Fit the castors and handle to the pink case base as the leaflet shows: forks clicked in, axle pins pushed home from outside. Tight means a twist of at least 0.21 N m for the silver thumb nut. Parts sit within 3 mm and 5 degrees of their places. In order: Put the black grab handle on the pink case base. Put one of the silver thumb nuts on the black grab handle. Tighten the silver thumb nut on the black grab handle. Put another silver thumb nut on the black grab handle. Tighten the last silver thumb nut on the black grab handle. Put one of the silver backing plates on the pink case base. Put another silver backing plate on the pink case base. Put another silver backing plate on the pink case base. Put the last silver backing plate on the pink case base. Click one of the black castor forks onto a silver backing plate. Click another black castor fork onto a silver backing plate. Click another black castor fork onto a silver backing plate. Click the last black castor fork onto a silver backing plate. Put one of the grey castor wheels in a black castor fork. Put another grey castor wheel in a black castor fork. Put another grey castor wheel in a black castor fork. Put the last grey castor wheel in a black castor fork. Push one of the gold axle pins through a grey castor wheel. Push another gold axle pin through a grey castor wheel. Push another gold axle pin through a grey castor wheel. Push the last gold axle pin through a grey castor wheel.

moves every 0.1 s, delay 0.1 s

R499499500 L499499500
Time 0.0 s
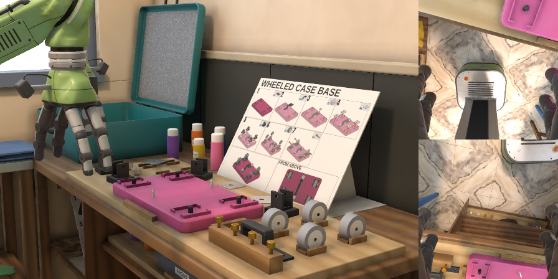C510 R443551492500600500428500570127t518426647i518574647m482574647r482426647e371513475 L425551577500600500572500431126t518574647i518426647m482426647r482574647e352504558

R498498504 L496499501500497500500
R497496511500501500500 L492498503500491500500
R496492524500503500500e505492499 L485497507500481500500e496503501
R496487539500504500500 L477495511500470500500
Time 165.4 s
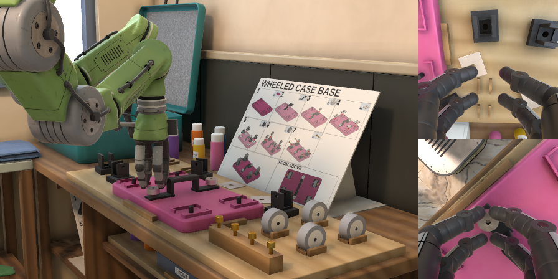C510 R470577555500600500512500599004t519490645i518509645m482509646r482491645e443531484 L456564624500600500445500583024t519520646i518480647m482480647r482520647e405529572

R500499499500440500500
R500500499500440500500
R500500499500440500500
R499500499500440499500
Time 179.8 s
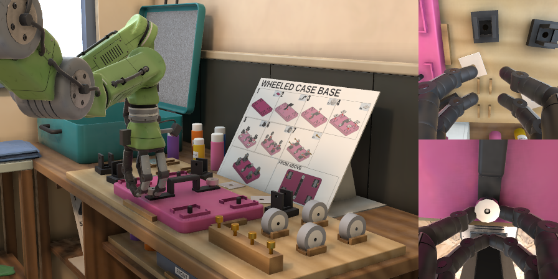C510 R466581551499600500561501421020t518482647i518517646m482506642r482495642e440520478 L456564623500600500445500583024t519520646i518480647m482480647r482520647e405529572

Rt500501500i500499500m500499500r500501500
Rt500499500i500501500m500501500r500499500
Rt500499500i500501500m500501500r500499500
Rt500499499i500502499m500502499r500498499
Rt500498499i500502499m500502499r500497499
Rt501495499i500507500m500511502r500488502
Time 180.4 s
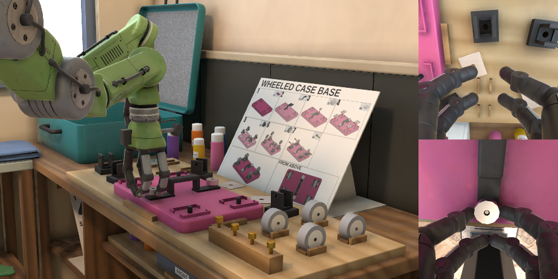C510 R466581551500600500561500420026t517478647i518520646m482509643r482493643e441520478 L456564624500600500445500583024t519520646i518480647m482480647r482520647e406529572

Rt501495499i500506500m500513503r500486503
Rt501497500i500503500m500512503r500487503
Rt500501500m500507502r500492502
Rm500504501
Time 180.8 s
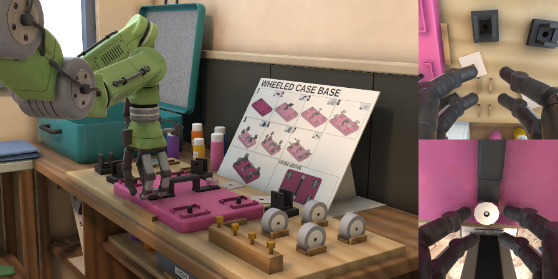C510 R466581551500600501561500421036t518474646i518525646m482520645r482480645e441520478 L456564624500600500445500583024t519520646i518480647m482480647r482520647e405529572

hold
R499498499
R499496499
R500493499r500499500
R500490499
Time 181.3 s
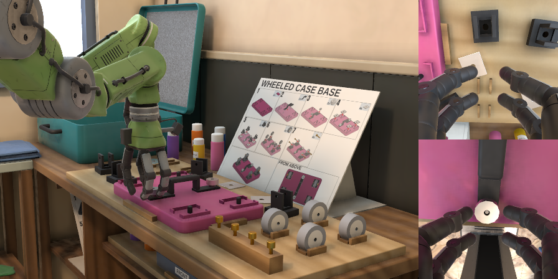C510 R466580551500600501561501421034t518475646i518525646m482524646r482476646e441520478 L456564624500600500445500583024t519520646i518480647m482480647r482520647e405529572

R500487499500497500500
R501485498499491500500
R502485498500481500500
R503489497500469500500
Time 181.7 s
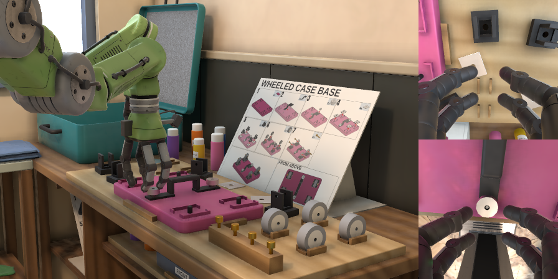C510 R466576551500600501563501422034t518475646i518525646m482524646r482476646e441518478 L456564623500600500445500583024t519520646i518480647m482480647r482520647e405529572

R504494496500467500500
R503496496500474500500
R502497498500485500500
R500499498500493500500
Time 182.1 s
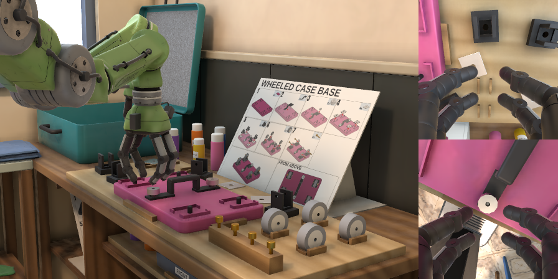C510 R468572550500600501590500456034t518475646i518525646m482524646r482476646e441515478 L456564623500600500445500583024t519520646i518480647m482480647r482520647e405529572

hold
hold
Re501495502
hold
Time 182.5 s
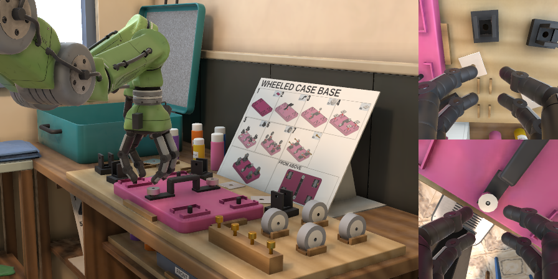C510 R468572550500600500593501462034t518475646i518525646m482524646r482476646e441514478 L456564623500600500445500583024t519520646i518480647m482480647r482520647e405529572

hold
hold
R499505500500507500500
R498511501500512500500
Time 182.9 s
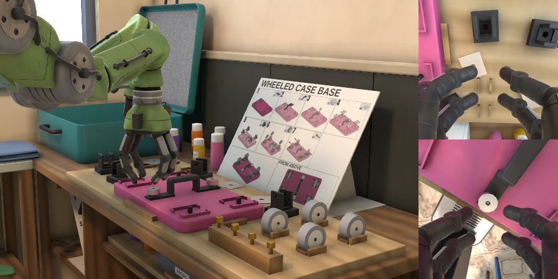C510 R468572550500600500592500462034t518475646i518525646m482524646r482476646e441514478 L456564623500600500445500583024t519520646i518480647m482480647r482520647e405529572

R498517500500513500500
R498518500500511499500
R499515500500507499500
R499509499
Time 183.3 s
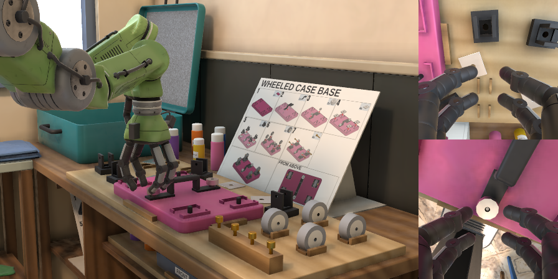C510 R467578551500600500585500447034t518475646i518525646m482524646r482476646e441517478 L456564624500600500445500583024t519520646i518480647m482480647r482520647e405529572

R499504499
hold
hold
hold
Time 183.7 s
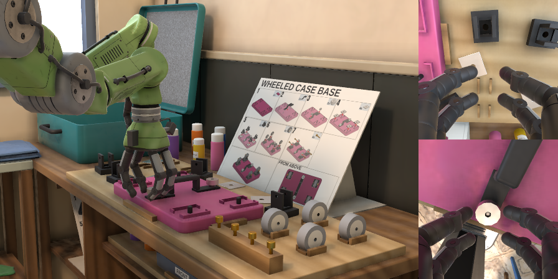C510 R467581551500600500584500445034t518475646i518525646m482524646r482476646e441518478 L456564623500600500445500583024t519520646i518480647m482480647r482520647e405529572

Rt500505500i500495500m500495500r500505500
Rt500510500i500490500m500491500r500510500
Rt500504499i500494499m500494499r500506499
Rt500514495i500479492m500479492r500521492
Rt500526487i500464480m500465480r500534480
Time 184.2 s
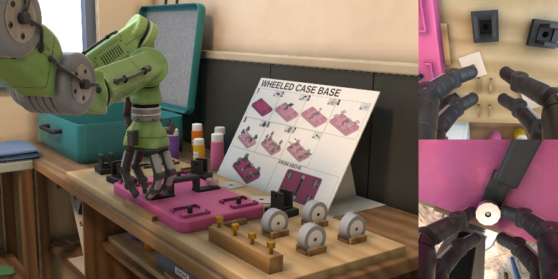C510 R467581551500600500584500445024t518481646i518520646m482517646r482483646e441518478 L456564624500600500445500583024t519520646i518480647m482480647r482520647e405529572

Rt500533481i500456471m500461473r500539473
Rm500471479r500529479
Rt501533481i500455471m500470479r500531479
Rr500530480
Rm500469479
R499498499500506500500
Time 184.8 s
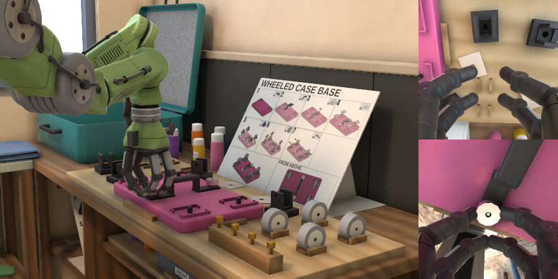C510 R467581551500600500584500445019t519483645i518518645m482505641r482495641e441518478 L456564624500600500445500583024t519520646i518480647m482480647r482520647e405529572

R498498500500517500500
R498499501501520500500t500532482i500456472m500470479
R499499500501513500500t500531483i500456473m500471480r500529480
hold
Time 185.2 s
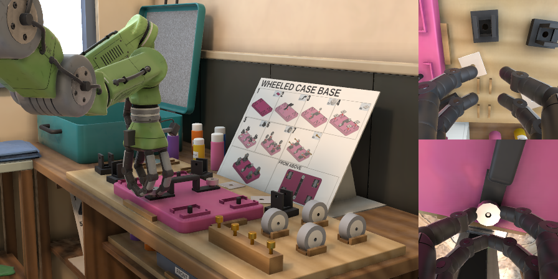C510 R467581551500600500572500431020t517483645i518518645m482504641r482495641e441519478 L456564624500600500445500583024t519520646i518480647m482480647r482520647e405529572

Ri500457474m500472481r500528481
hold
Rt501516493i500476490m500485492r500515492 L499500501500496500500t500506500i500494500m500494500r500506500
Rt501500500i500499500m500499500r500501500 L500501506500489500500t500510500i500491500m500490500r500510500
Rt500499500i500501500m500501500r500499500 L500503514501478500500
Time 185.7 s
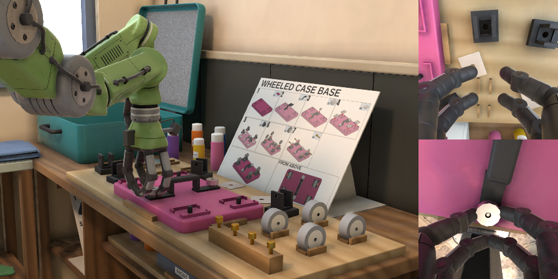C510 R467581552500600500571500430020t517482645i518518646m482505641r482495641e441519478 L456564624500600500443500582027t519521646i518479647m482479647r482521647e405529572

Rt500499500i500501500r500499500 L500505523501465500500i500495500r500505500
R499496499t500499499i500501499m500501499r500499499 L500508529500455500500
R499492499t500499500i500502500m500502500r500498500 L501508533500451500500
R503484497t501495500i500506500m500512502r500489502 L500508534501449500500
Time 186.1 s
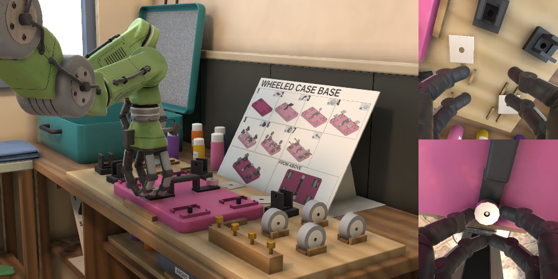C510 R467581551500600500571500429025t517479646i518520646m482507642r482492642e441519478 L456566631500600500417500556043t519530646i518471647m482471647r482529647e408530578

R509476494t501495501m500514504r500487504 L500508533501448499500
R520475486t501497501i500503501m500513504r500487504 L500508532501448499500
R533481475t501500500m500508502 L500508532501449500500
R545487468t501501500m500505501r500495501 L500508532501451500500
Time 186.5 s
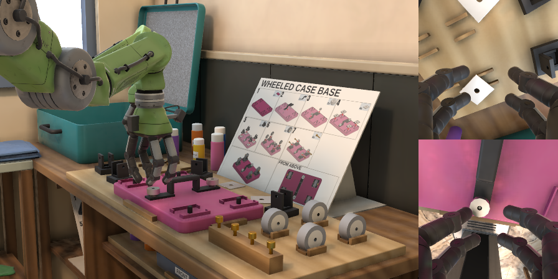C510 R471573549500600501570500429036t518474647i518526646m482520645r482480645e441516477 L456571647500600499402500478044t519530646i518470647m482470647r482530647e411527587

R552491465 L500507530501453499500
R554493464 L501506524502462499500
R554493463 L500504516502475500500
R554492463e517498504 L500501507501487500500
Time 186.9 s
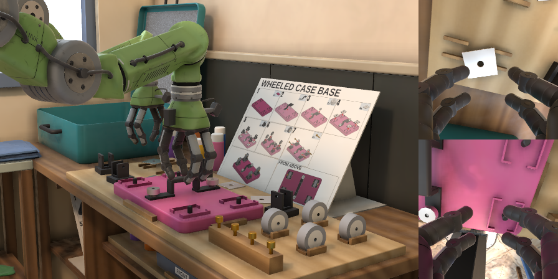C510 R491568536499600501570501429035t518475647i518525647m482524646r482476646e444513475 L456574660500600499435499424044t519530646i518470647m482470647r482530647e414521596

R554493463e521499505 Le500498503
R553493464 L499498499501499499500
R551493466
R541495472
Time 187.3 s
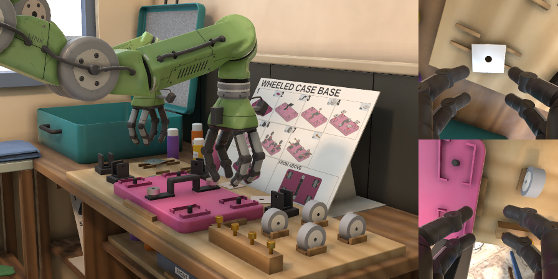C510 R513565522499600501570501429035t518475647i518525647m482524646r482476646e451512476 L456575662500600500445500417044t519530646i518470647m482470647r482530647e414520597

R527496481 L500499499
R514498490
R505499495
hold
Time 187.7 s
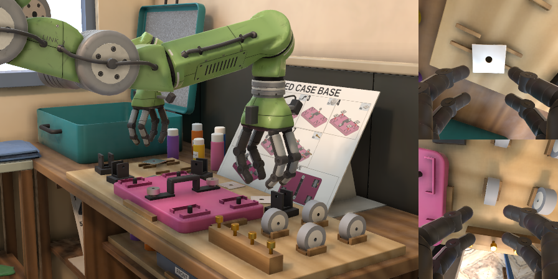C510 R526564514499600500570501429035t518475647i518525647m482524646r482476646e458510477 L456575662500600500445500417044t519530646i518470647m482470647r482530647e414520597

R499499499
hold
hold
L500508499
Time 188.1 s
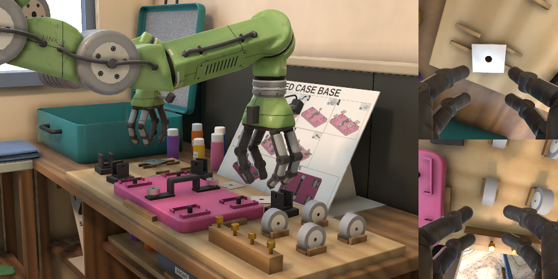C510 R526564513500600500570500429035t518475647i518525647m482524646r482476646e458510477 L456575662500600500445500417044t519530646i518470647m482470647r482530647e414520597

L500517499
L499524499
L499526499500500500500
L499520499
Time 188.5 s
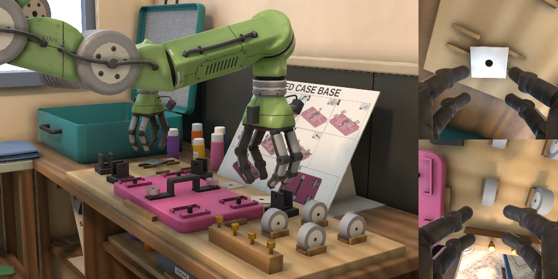C510 R527564513500600500570500429035t518475647i518525647m482524646r482476646e458510477 L456581662500600500445500417044t519530646i518470647m482470647r482530647e414520597

L499511499
L499504498
hold
hold
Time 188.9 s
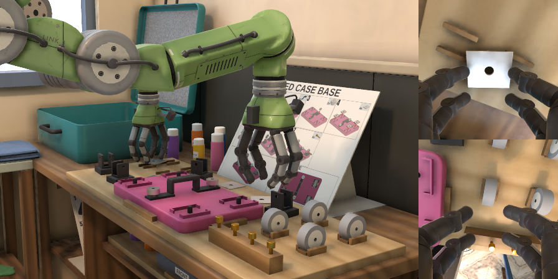C510 R527564513500600500570500429035t518475647i518525647m482524646r482476646e458510477 L456587662500600500445500417044t519530646i518470647m482470647r482530647e414520597

hold
Li500501500m500501500r500499500
Lt500496500i500505500m500505500r500495500
hold
Lt500496500i500506500m500505500r500495500
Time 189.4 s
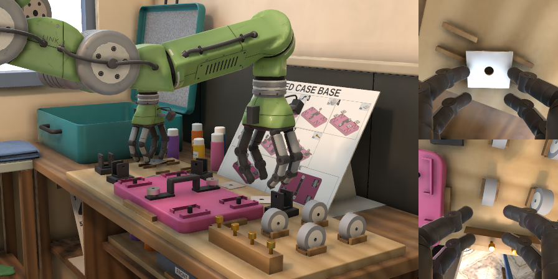C510 R527564513500600500570500429035t518475647i518525647m482524646r482476646e458510477 L456587662500600500445500417043t519529646i518471647m482472647r482528647e414520597

Lt500496500i500506500m500505500r500495500
L499500499t500496500i500506500m500504500r500496500
Lt500499500i500504499
Lt500495498i500509497m500506498r500494498
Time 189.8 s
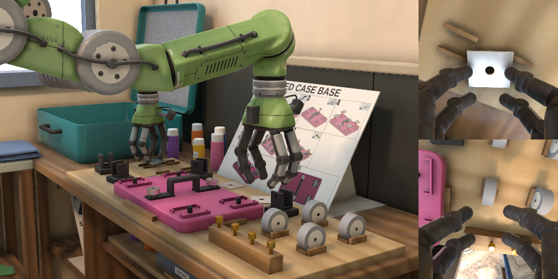C510 R526564513500600500570500429035t518475647i518525647m482524646r482476646e458510477 L456587662500600500445500417036t519526647i518474647m482478647r482522647e414520597

Lt500494498i500510497m500506498r500494498
L499499499m500505498
L499497499
L500491496
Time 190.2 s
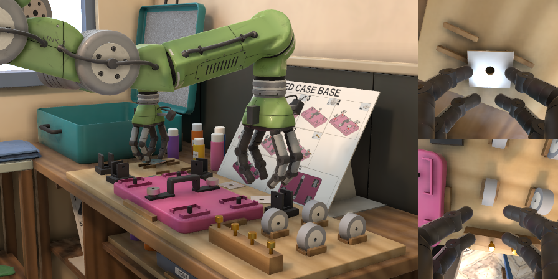C510 R527564513500600500570500429035t518475647i518525647m482524646r482476646e458510477 L456587662500600500445500417036t519526647i518474647m482484645r482516645e414520597

L502483491500501500500
L506480480500504500500
L512480467500507500500
L516486453500509500500
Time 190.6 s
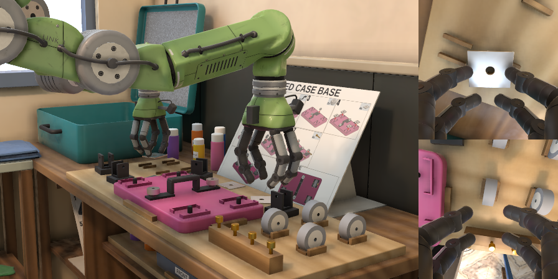C510 R526564513500600500570500429035t518475647i518525647m482524646r482476646e458510477 L458581657500600500442500419036t519526647i518474647m482484644r482516645e413523594

L520491444500511500500
L521495440499512501500
L522496440499513501500
L522496439499513500500
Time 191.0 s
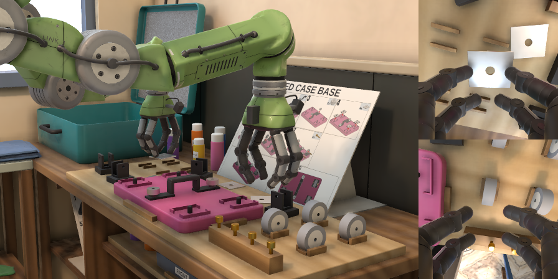C510 R527564513500600500570500429035t518475647i518525647m482524646r482476646e458510477 L466577634500600501430501429036t519526647i518474647m482484644r482516645e413530581

L522497439499513500500
L520498443499512500500
L518499449499510500500
L512501462499507500500
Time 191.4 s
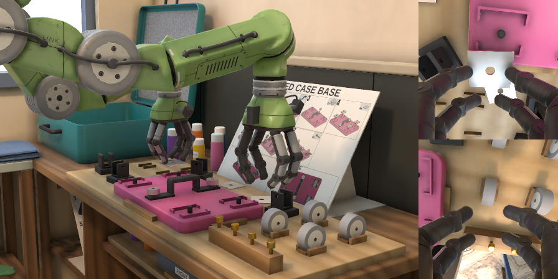C510 R527564513500600500570500429035t518475647i518525647m482524646r482476646e459510477 L475576611500600501418501442036t519526647i518474647m482484644r482516645e413534570

L507502479499505500500
L502502491
hold
hold
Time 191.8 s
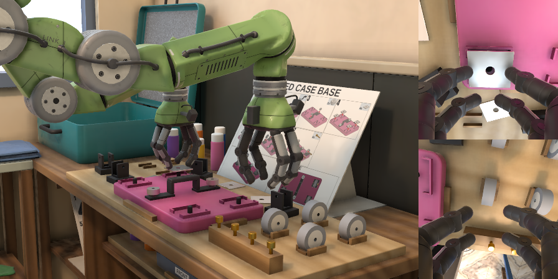C510 R527564513500600500570500429035t518475647i518525647m482524646r482476646e459510477 L478577602500600500415500447036t519526647i518474647m482484644r482516645e414535566

hold
hold
hold
L500501501501500500500
L500503502
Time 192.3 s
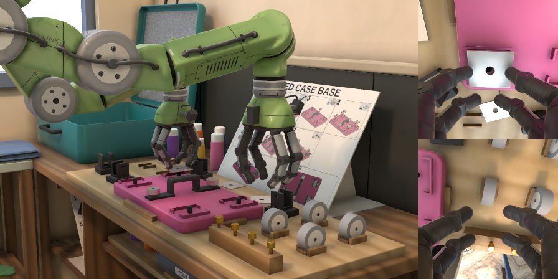C510 R527564513500600500570500429035t518475647i518525647m482524646r482476646e459510477 L478577603500600500415500447036t519526647i518474647m482484644r482516645e413535566

L500504501501499501500
L499504500
L499503500
L499503500
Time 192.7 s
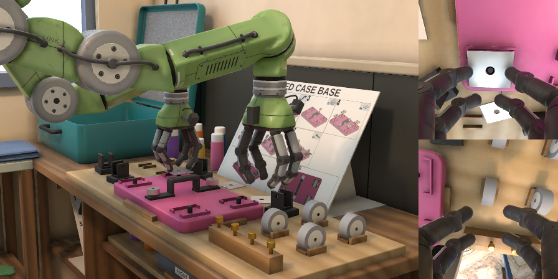C510 R527564513500600500570500429035t518475647i518525647m482524646r482476646e459510477 L479579603499600501416500446036t519526647i518474647m482484644r482516645e414535566

L499503500
L499504500
L499504500
L499503499
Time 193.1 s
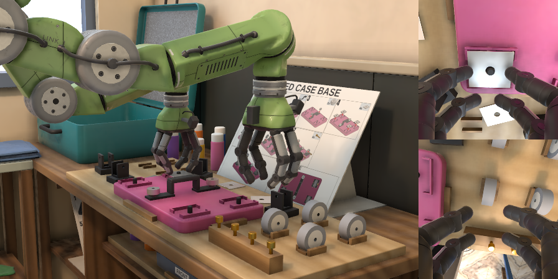C510 R527564513500600500570500429035t518475647i518525647m482524646r482476646e459510477 L479581603499600501416500446036t519526647i518474647m482484644r482516645e414535566

L499502499
L499502499
hold
L499500500
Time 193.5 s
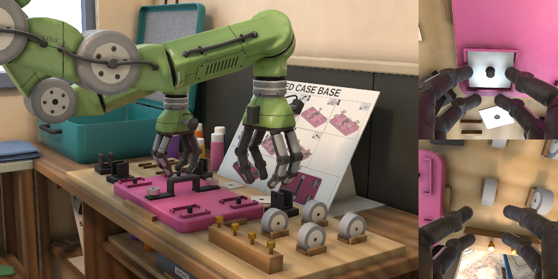C510 R527564513500600500570500429035t518475647i518525647m482524646r482476646e459510477 L479582603499600501416500446036t519526647i518474647m482484644r482516645e413535565

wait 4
L498500500
hold
hold
L499500500
hold
hold
Lt500496499i500506498m500497501r500503500
Lt500500499i500500499m500491502r500509502
Lt500503500i500496500m500487502r500513502
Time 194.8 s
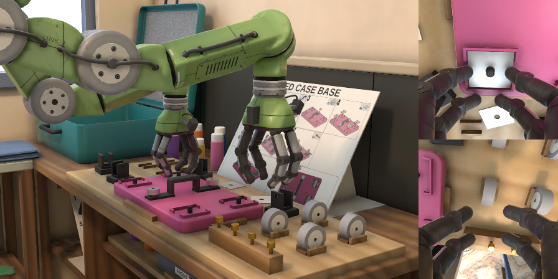C510 R527564513500600500570500429035t518475647i518525647m482524646r482476646e459510477 L478582603499600501416500446036t519526647i518474647m482483645r482517645e413535565

Lt500503500m500489501
Li500495501
Li500497500r500503500
Lt500501500i500499500
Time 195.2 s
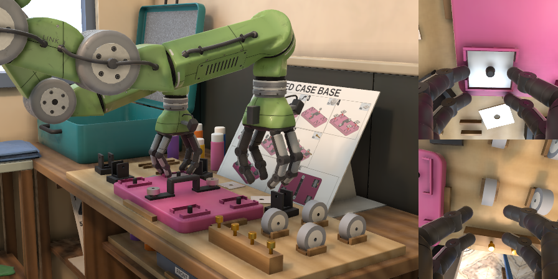C510 R527564513500600500570500429035t518475647i518525647m482524646r482476646e459510477 L478582603499600501416500446043t519529646i518470647m482471646r482529647e413535565

L499498500
L499492500t500501500
L498486501
L493479506500496499500
L486477513500491499500
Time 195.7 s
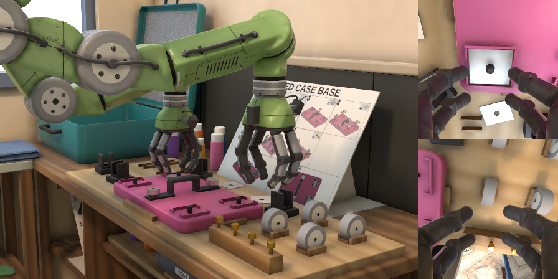C510 R527564513500600500570500429035t518475647i518525647m482524646r482476646e459510477 L478580604499600501416500446044t519530646i518470647m482471646r482530647e413535566

L474488525499483500500
L466502535499477500500
L470508531499479500500
L480506520500486500500
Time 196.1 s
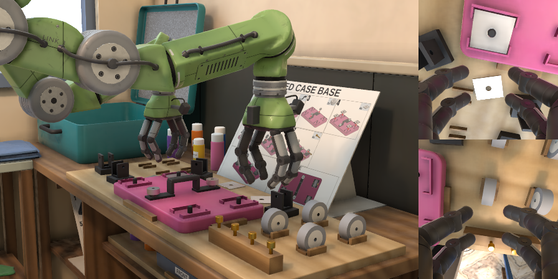C510 R527564513500600500570500429035t518475647i518525647m482524646r482476646e459510477 L469575613500600500429500429044t519530646i518470647m482471646r482530647e410535569

L490503509
L496501502501498500500
hold
hold
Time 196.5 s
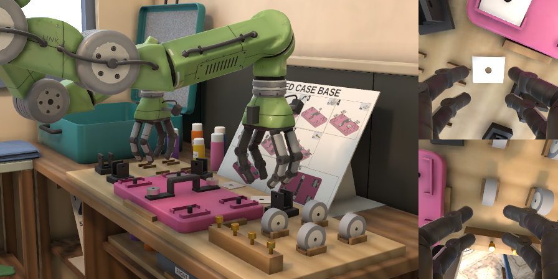C510 R527564513500600500570500429035t518475647i518525647m482524646r482476646e459510477 L464577619500600500439500421044t519530646i518470647m482471646r482530647e407536570

hold
hold
L500508500
L500517500
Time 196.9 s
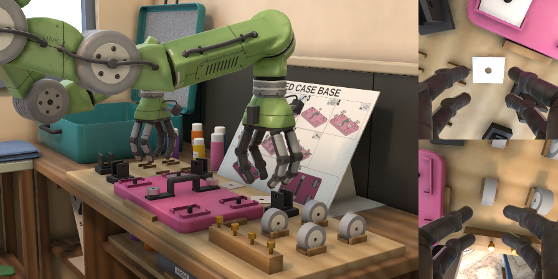C510 R527564513500600500570500429035t518475647i518525647m482524646r482476646e459510477 L464577618500600501439501421044t519530646i518470647m482471646r482530647e407536570

L499524499499500500500
L499525499
L499520499500500500500
L499511499
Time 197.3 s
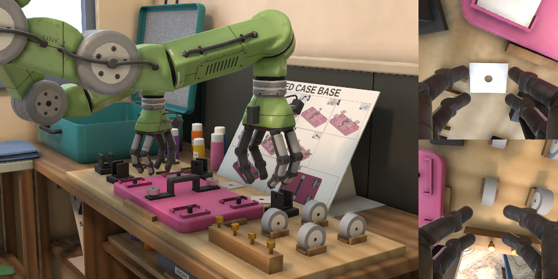C510 R527564513500600500570500429035t518475647i518525647m482524646r482476646e459510477 L464586618500600499439499421044t519530646i518470647m482471646r482530647e406537569

L499504499
hold
hold
Lt500496500i500505500m500504500r500495500
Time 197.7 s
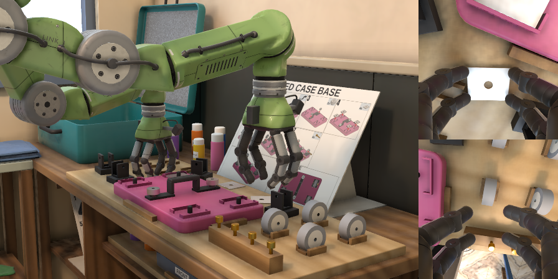C510 R527564513500600500570500429035t518475647i518525647m482524646r482476646e459510477 L464589618500600500439500421044t519530646i518470647m482471646r482530647e406537569

hold
Lt500496500i500505500m500504500r500495500
Lt500496500i500505500m500499500r500499500
Lt500496500i500501500r500500499
Lt500500501i500502499m500501500r500498499
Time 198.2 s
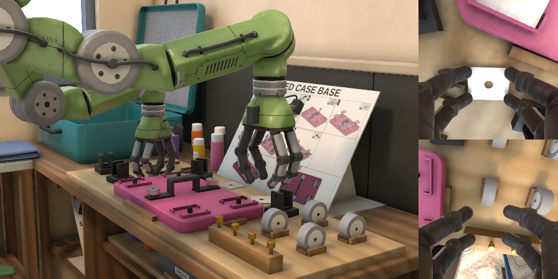C510 R527564513500600500570500429035t518475647i518525647m482524646r482476646e459510477 L464589618500600500439500421036t519525647i518473647m482472646r482528647e406537569

Lt500496499i500507498m500507499r500493498
Lt500495498i500510497m500510498r500490498
hold
L499497499
L498492497
L498484494500501500500
L496479484500505500500
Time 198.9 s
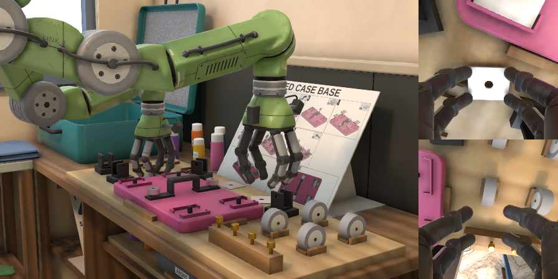C510 R527564513500600500570500429035t518475647i518525647m482524646r482476646e459510477 L464587618500600500439500421036t519525646i518473647m482473647r482528647e406537568

L493475472500509500500
L490479458500512501500
L488485448500515501500
L487492444499516501500
